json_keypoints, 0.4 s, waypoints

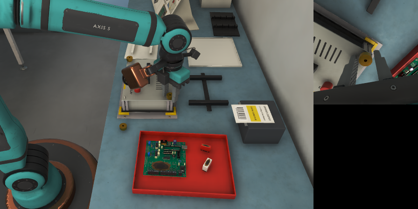R 552 180 72, 0 0 -100, 77 -63 0, 32. Camera 582 -466 671, -8 70 -70, 99 11 0
{"arm": {"points": [552.6, 180.4, 191.9, 532.2, 196.9, 72.0, 572.6, 163.9, 71.9]}}

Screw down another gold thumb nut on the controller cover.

{"arm": {"points": [552.5, 180.6, 191.9, 527.1, 172.7, 71.9, 577.4, 188.4, 71.8]}}
